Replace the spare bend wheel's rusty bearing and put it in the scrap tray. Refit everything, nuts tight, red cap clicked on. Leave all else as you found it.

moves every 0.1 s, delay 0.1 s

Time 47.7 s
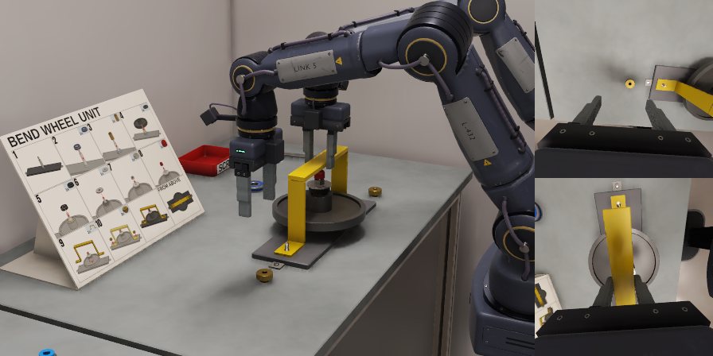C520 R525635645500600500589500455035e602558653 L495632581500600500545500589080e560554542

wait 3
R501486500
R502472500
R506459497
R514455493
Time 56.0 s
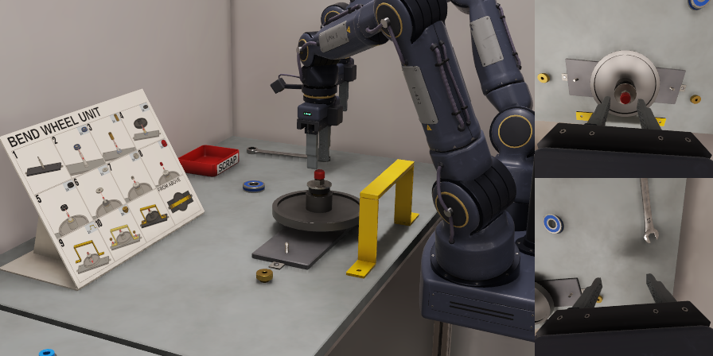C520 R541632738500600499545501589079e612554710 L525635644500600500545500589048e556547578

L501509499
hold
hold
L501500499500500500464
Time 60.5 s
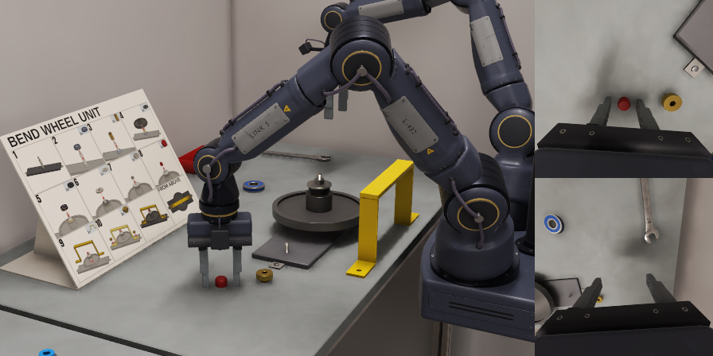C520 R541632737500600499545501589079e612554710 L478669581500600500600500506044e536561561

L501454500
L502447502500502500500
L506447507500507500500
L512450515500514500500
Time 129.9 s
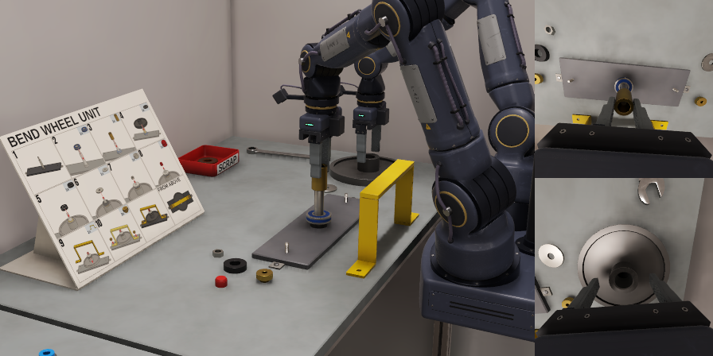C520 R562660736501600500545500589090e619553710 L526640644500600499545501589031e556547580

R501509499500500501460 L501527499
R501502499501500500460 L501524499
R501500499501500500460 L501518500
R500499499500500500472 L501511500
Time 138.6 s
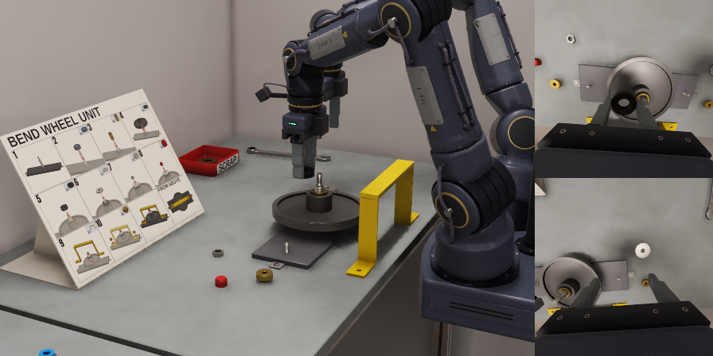C520 R532631693500600500545500589086e607551699 L519634637499600501545500589043e558546575

R505539532 L515506515
R503549518 L507512507
R501553507 L503507502
R501548501 L501501499
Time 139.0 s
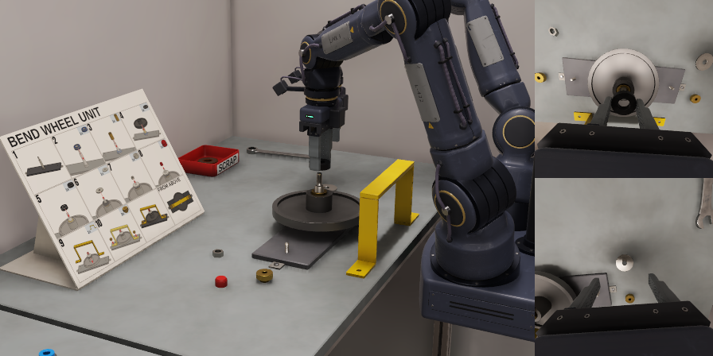C520 R534646708500600500545500589086e604554705 L526635645500600501545499589043e558546579

R501540499500500501500
R501526499
hold
R501501499
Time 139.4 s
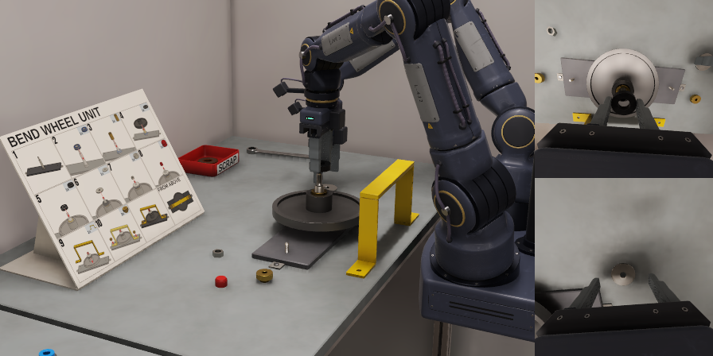C520 R534662708500600500545500589086e598559707 L526635645500600501545499589043e558546579

hold
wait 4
R500499499 L500500499
hold
R500499499
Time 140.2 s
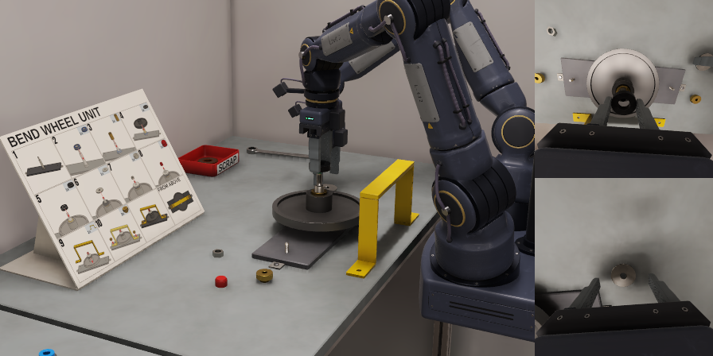C520 R534664708500600500545500589086e597559707 L526635645500600501545499589043e558546579

L501500499
hold
R501500499 L501501499
R501507499 L501508499
R501513499 L501517499
R501514499 L501519500
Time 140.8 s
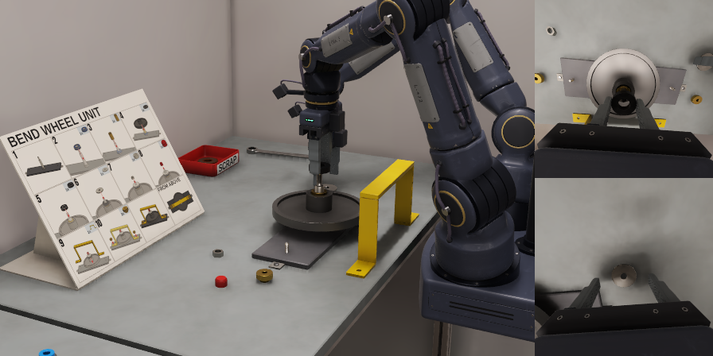C520 R534665708500600500545500589086e597559707 L526637644500600501545499589043e558546579

R501510499500500500460 L501515500500500500500
R501505499500500500460 L501512499
R501501500500500500460 L501510499
L501509499
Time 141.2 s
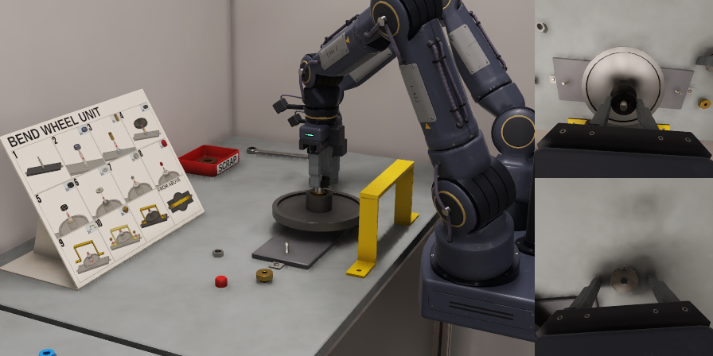C520 R534669708500600500545500589086e594561708 L526644644500600501545499589043e556547582

R501499500500500500467 L501508499
L501504500
L501501500
hold
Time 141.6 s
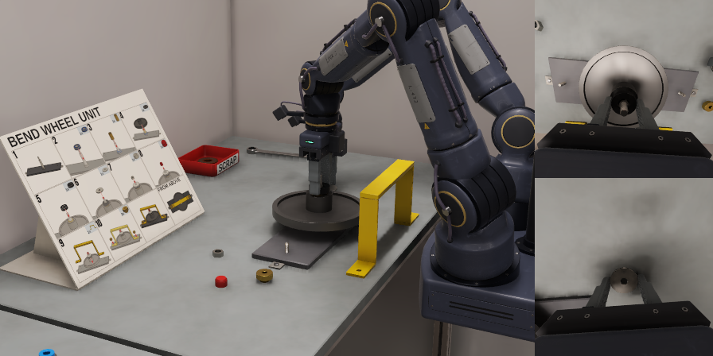C520 R534669708500600500545500589050e594561708 L526647644500600501545500589043e555547583

hold
L501501500500500500523
hold
hold
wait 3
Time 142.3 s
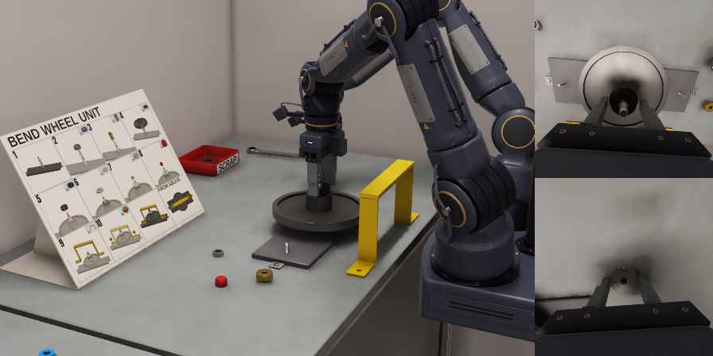C520 R534669708500600500545500589050e594561708 L526648644500600501545500589064e554548584

R500492498 L501491499
R500478497 L500478499
R500465488 L493467495500497500500
R498461474 L482464487500492500500
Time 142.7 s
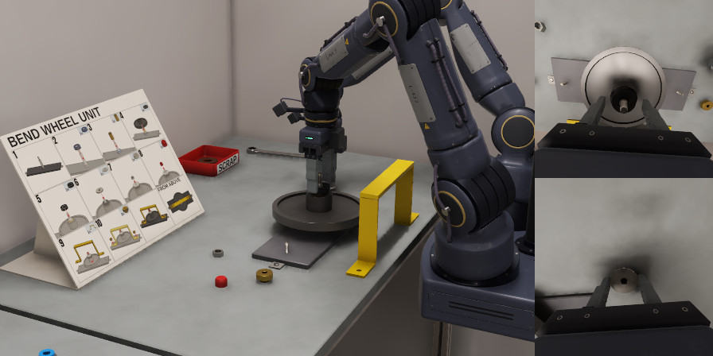C520 R533667708500600500545500589050e596559707 L526645644500600501545500589066e556547582

R496465462 L470471480500488500500
R494471453 L460484474500484500500
R494475448 L455494471499482500489
R494477448 L455499471499482500500
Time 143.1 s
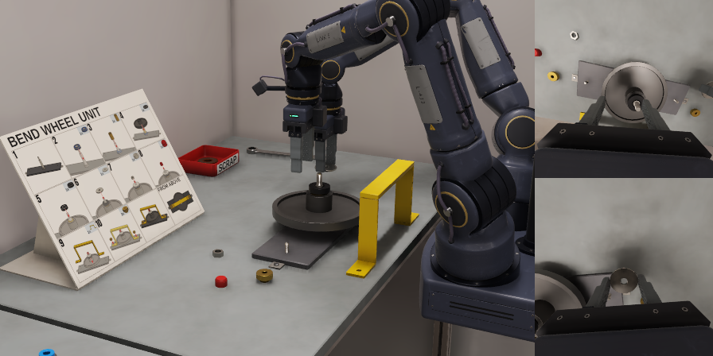C520 R532652696500600500545500589050e600554701 L516632639500600501533499594066e557547577

R495477449 L455500471500482500500
R495477449 L454500471500482500500
R495477448 L454503471500482501500
R495477449 L457509472500482501500
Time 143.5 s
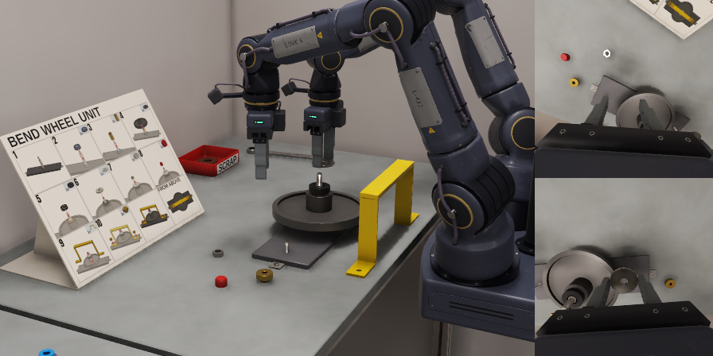C520 R529641671500600500545500589050e598552692 L494632625501600500504500600055e551549577

R495478450 L462520475500484500500
R495482454 L470533481500488500500
R496492464 L480543488499492501500
R498506478 L491549494500496501500
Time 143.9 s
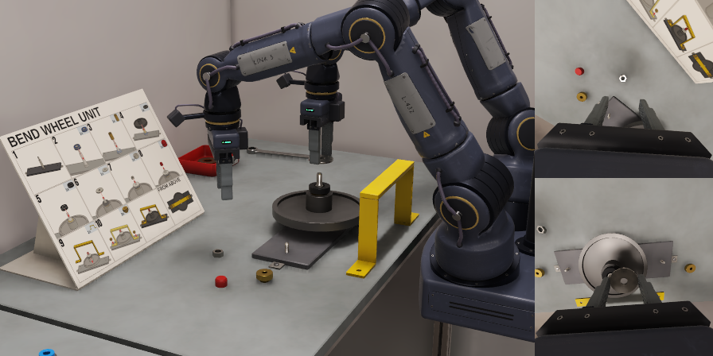C520 R526633650500600500545500589050e594552683 L477640614501600500481500598055e542554580

R500512489e491505498 L498547498
L501538500
L502525501
L502510500
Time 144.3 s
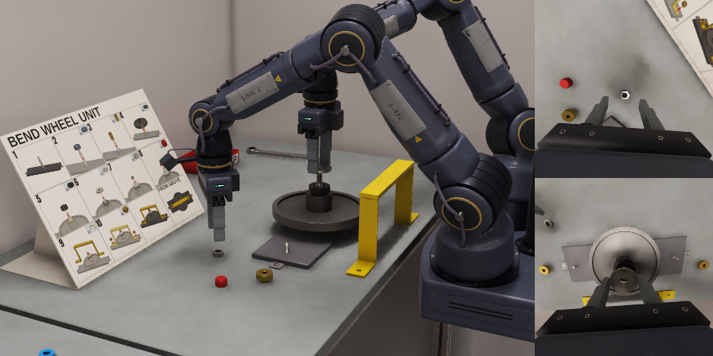C520 R525636644500600500545500589050e590553681 L475660613501600500477500597055e535560584

R502500500
hold
hold
hold
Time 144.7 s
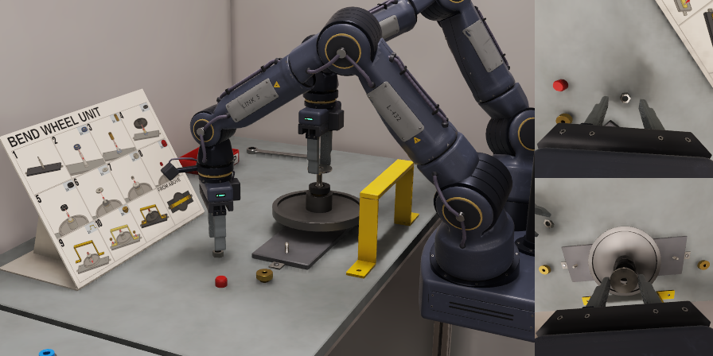C520 R525636644500600500545500589050e591553681 L475662613500600500477500597055e534560584

hold
hold
R501499501 L502499501
hold
L501498501
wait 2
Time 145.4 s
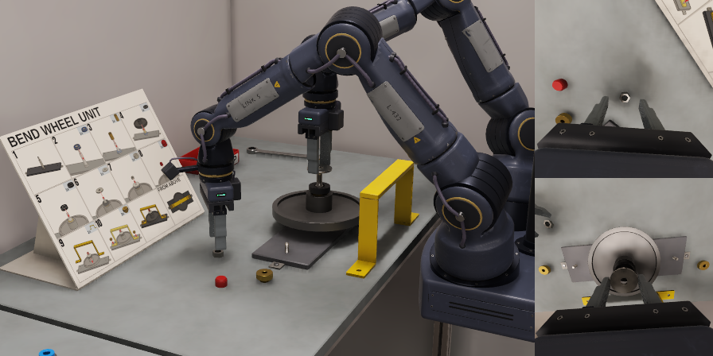C520 R525636644500600500545500589050e591553681 L475662613500600500477500597055e534560584

R502504501 L501504501500512500500
R502510501 L501508502499523500500
R502515501 L501511502499525500500
R502516501 L501511501500520501500
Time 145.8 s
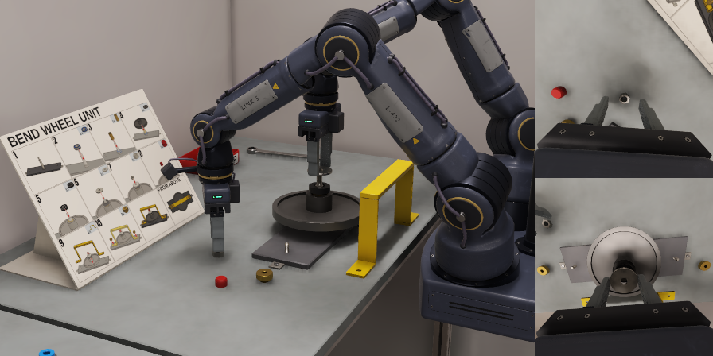C520 R525638644500600500545500589050e590553681 L475664613500600500493500600055e533561584

R502514500 L502510500501511501500
R502512500 L502509500500505500460
R502507500 L501505500500501500460
L501501501500500500460
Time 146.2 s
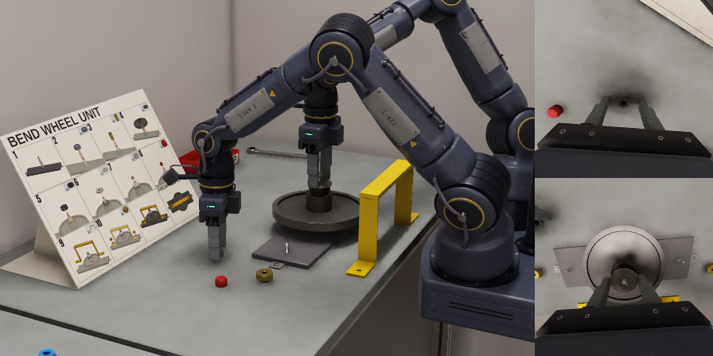C520 R525644644500600500545500589050e588555681 L475669614500600500513500599055e530563583

L501499500500499500462
hold
L501499500
hold
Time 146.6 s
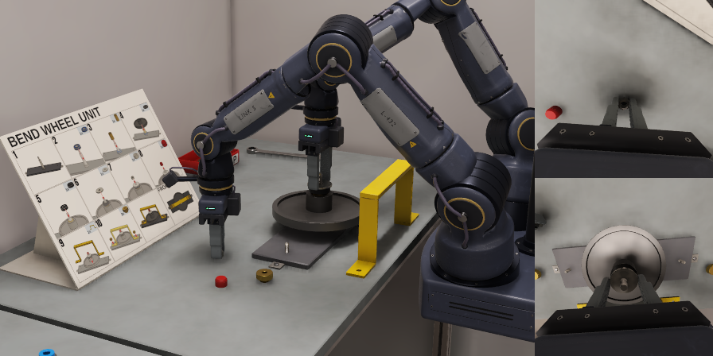C520 R526644644500600500545500589050e588555681 L475669614500600500512500599018e530564584

hold
R502501500500500500523
hold
hold
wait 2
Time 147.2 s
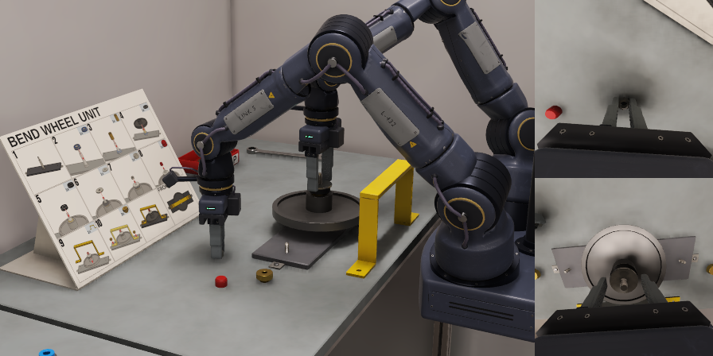C520 R526645644500600500545500589068e588555680 L475669614500600500512500599018e530564584

hold
R501491501
R501478503
R501471513 L502492501
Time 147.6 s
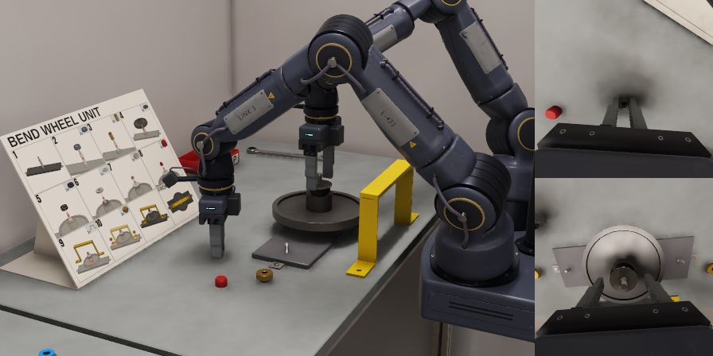C520 R526643645500600500545500589073e588554681 L475669614500600500512500599018e530564584

R501474529500499500500 L503479502500498500500
R501483544 L511470507500490500500
R501492552500498500500 L524468514500478500500
R502498556 L535470520499468500500
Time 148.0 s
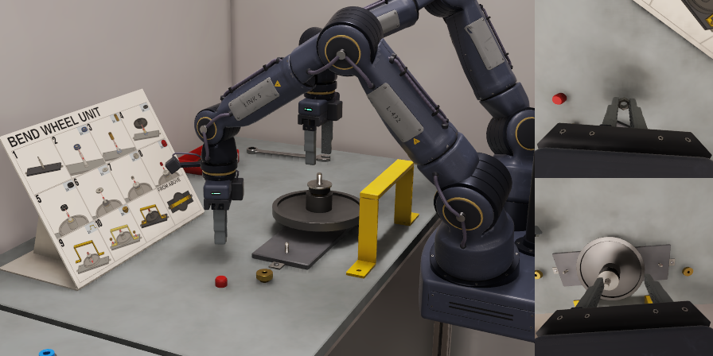C520 R525634658500600500544500590073e594552686 L478661615500600500502500600018e534560583

R502500556500499500500 L540472524499463500500e528481503
R501500556500499500500 L541474525500461500500e528483502
R501499556501498500500 L540475524500461500500
R501499557501498500487 L541474524500461499500
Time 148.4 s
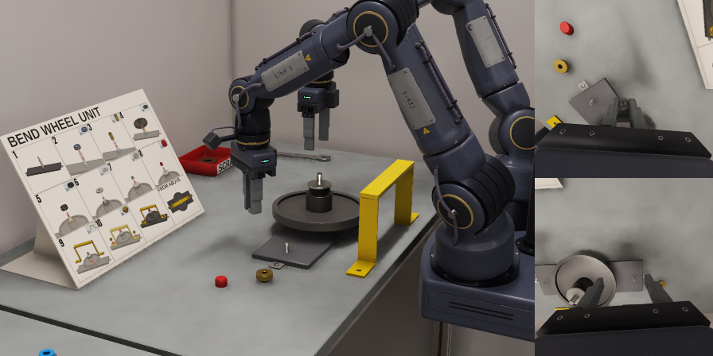C520 R526634682500600499542500591073e599552695 L494649625499600500450500587018e546552584

R501499557 L542474525500461499500
R501500555500499500500 L541475524500461500500
R501500556 L541474524500460500500
R501500556500498500500 L540476523500461500500
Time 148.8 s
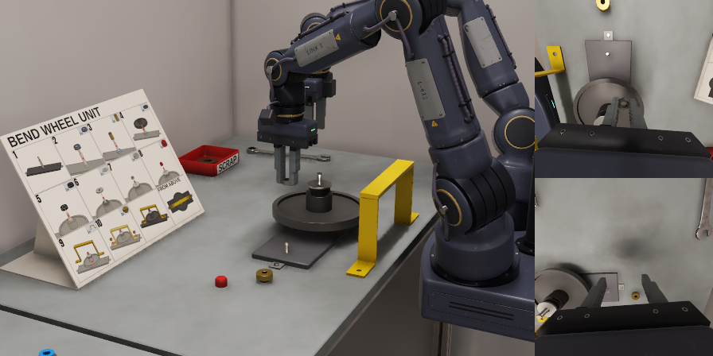C520 R526633706500600500540500592059e602554702 L511638636500600499411500546018e558546584

R501499555 L536481521500466499500
R501499557501498500500 L529491517500473500500
R501500556 L517506510500483500500
R500500555 L508512504500491500500
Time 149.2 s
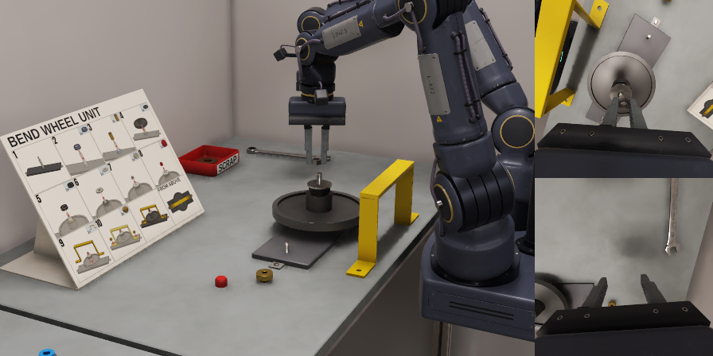C520 R526633730501600500537500593060e601558709 L525633644500600499400500503018e566544585

R500499555501499500500 L503507500
R501499554501498501500 L501501499
R501499555
R501501546500499500500
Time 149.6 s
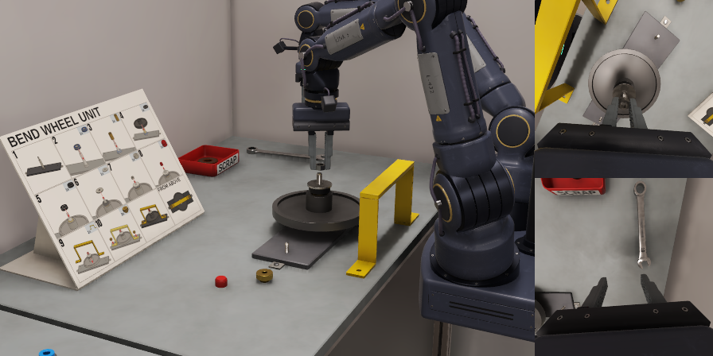C520 R526633751500600500536500593060e596566717 L526636644500600499400500498018e566544586

R501505533
R500505518
hold
hold
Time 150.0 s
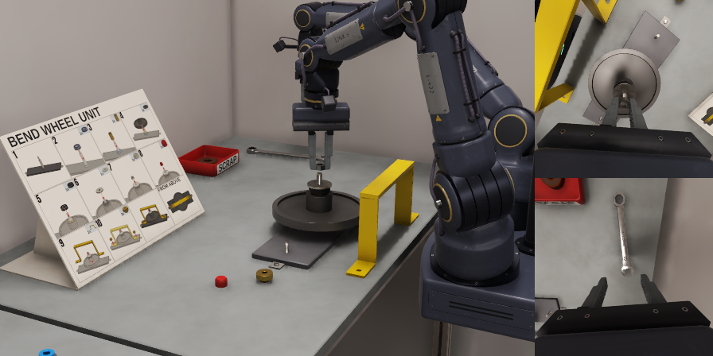C520 R526635767500600499535500594060e592575722 L526636645500600499400500498018e566544586

R501499498
hold
hold
hold
R500499499
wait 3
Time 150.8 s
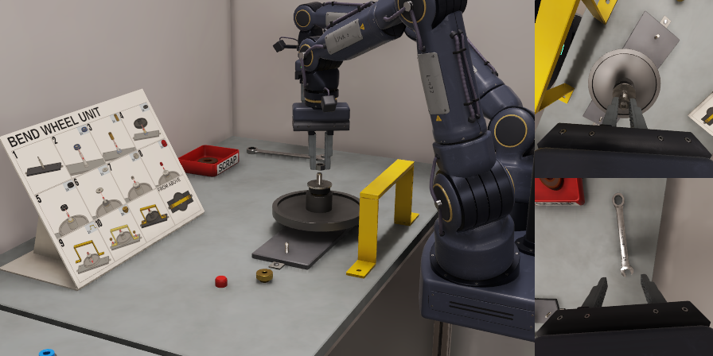C520 R526635767500600500535500594060e591575723 L526636645500600499400500498018e566544586

hold
hold
R501499498 L500500498
R501499497
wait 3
L501503498
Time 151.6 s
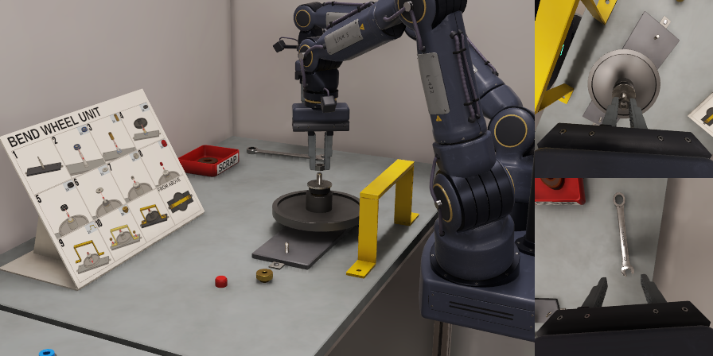C520 R526635766500600500535500594060e592574722 L525636644500600499400500498018e566544586

L500506498501500500500
L500508499
L500506499
L501504499
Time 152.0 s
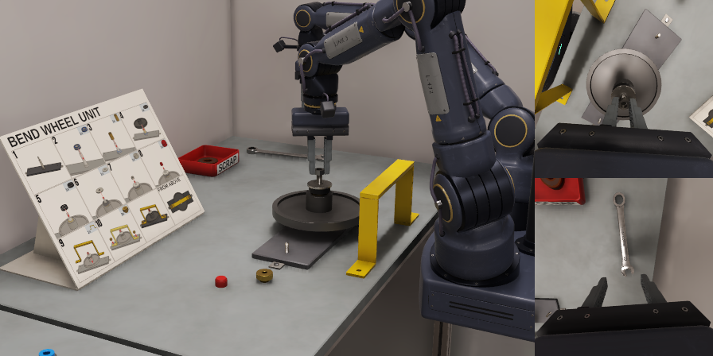C520 R526635766500600500535500594060e592574722 L525638644500600500400500498018e566544587

hold
hold
hold
R494509502500499500500 L501502499
R487521505 L501504499
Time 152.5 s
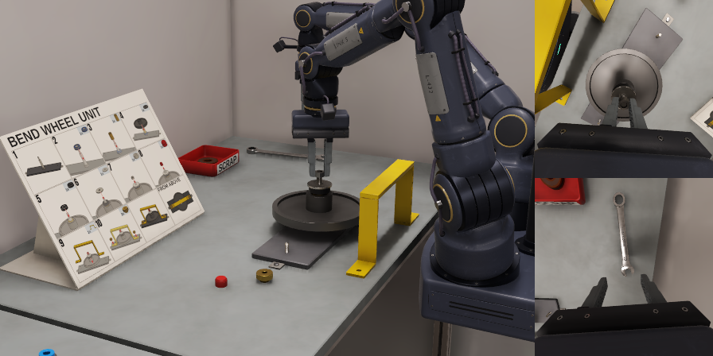C520 R526635766500600500535500594060e592574722 L525639644500600500400500498018e565544587

R481534508500498500500 L500506498
R478539509501498501500 L500506498500504500500
R477542509 L501504498500523500500
R478542509501499500500 L501502498500543500500
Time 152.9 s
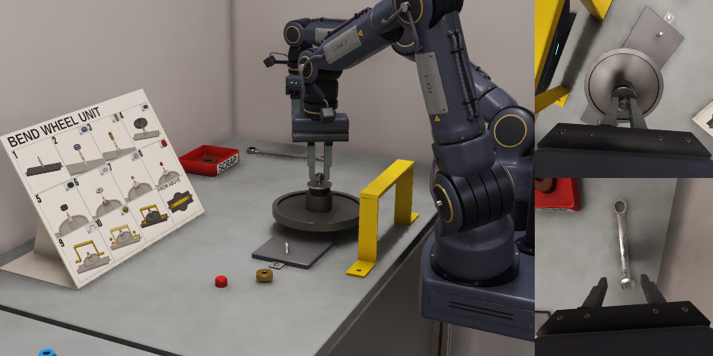C520 R519648770500600500533500594060e584585725 L525641644500600500400500500018e565544588

R485540506500499500500 L500501498500554500500
R493536502 L500501498500557500500
R499524500 L500501498500555500500
R500514499501500501460 L500501498499555500500
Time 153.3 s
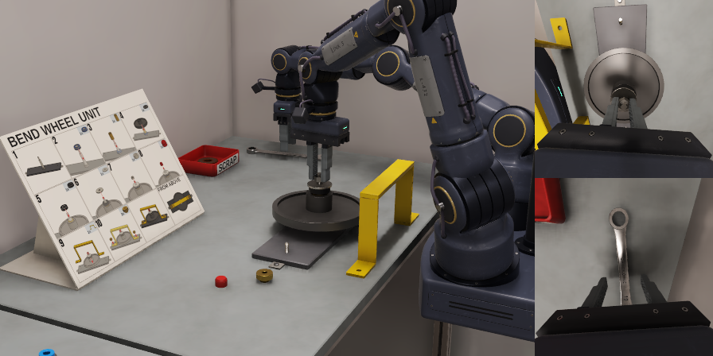C520 R512665773500600500532500595060e575601726 L525642644500600500424500565018e562545585

R501506499501500501460 L500501498499556500500
R501501499500500500460 L500501498500556500500
R501499499500500500460 L501501498500557500500
R500499498500500500470 L501501498499556500500
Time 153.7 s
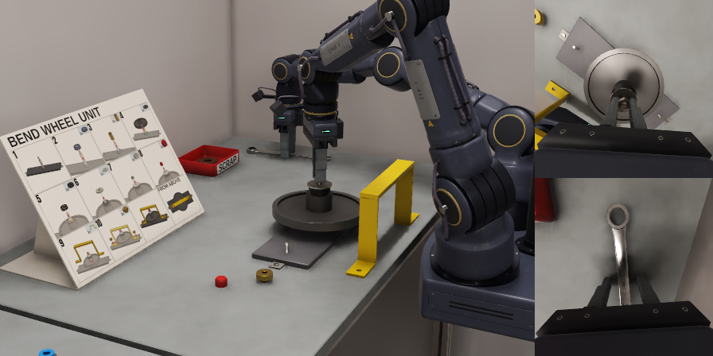C520 R512669773500600500532500595040e576602727 L525642644500600500495500600018e558546583

L501501498500556500500
L501501498500556500500
L501500498499556500500
L501500498499556500500
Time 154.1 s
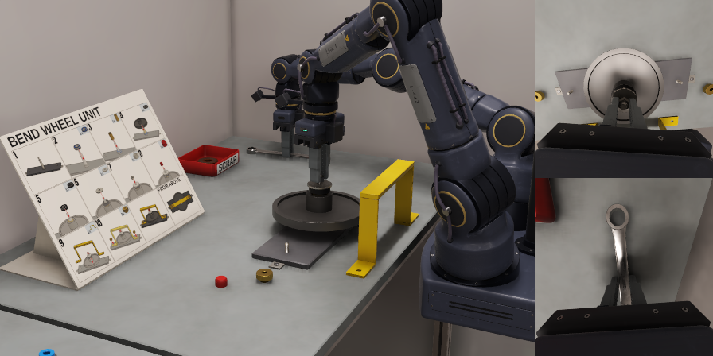C520 R512669773500600500532500595019e576602727 L525642644500600500569500572018e555547581

L501500498500556500500
L501500498500555500500
L501500498500556500500
L501500498500556500500
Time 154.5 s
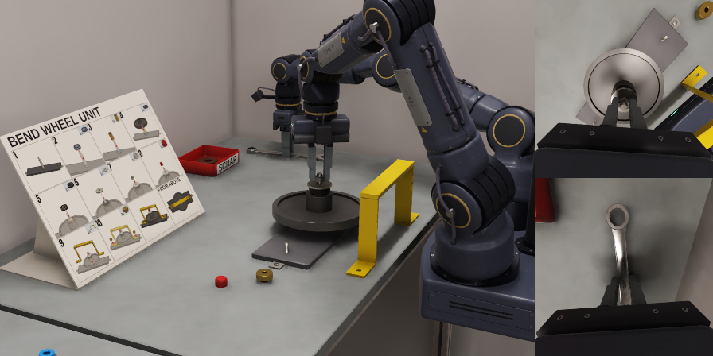C520 R512669773500600500532500595019e576602727 L525642645500600500600500500018e552549579

L501500498500556500500
L501500498500556500500
L501500497500555500500
L501500497500556500500
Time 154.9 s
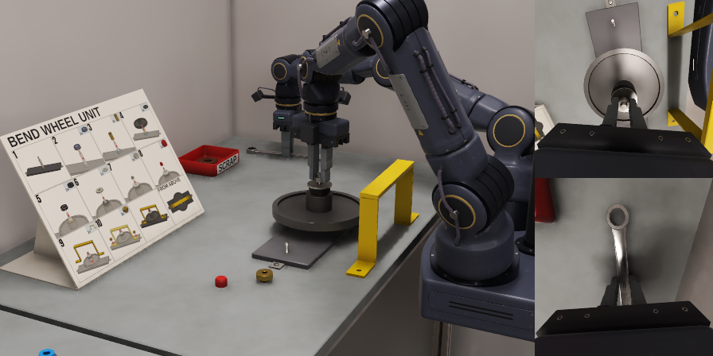C520 R512669773500600500532500595019e576602727 L526642644500600500569500427018e549550577

L501500497500555500500
L501500498500555500500
L501500498500555500500
L501500498500556500500
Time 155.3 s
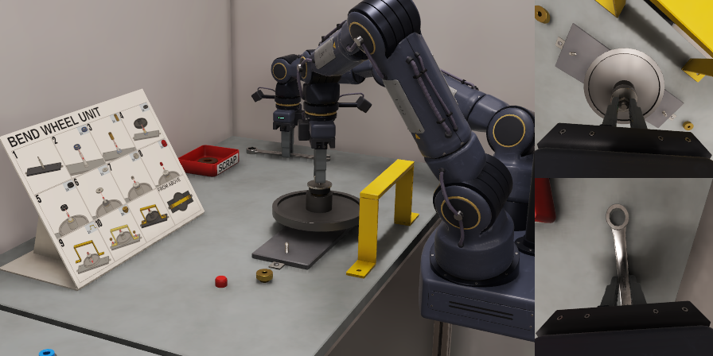C520 R512669773500600500532500595019e576602727 L526642644500600500504500400018e546552575

L500500497500555500500
L500500497500552500513
L501500498500533500500
L501500498500512500500
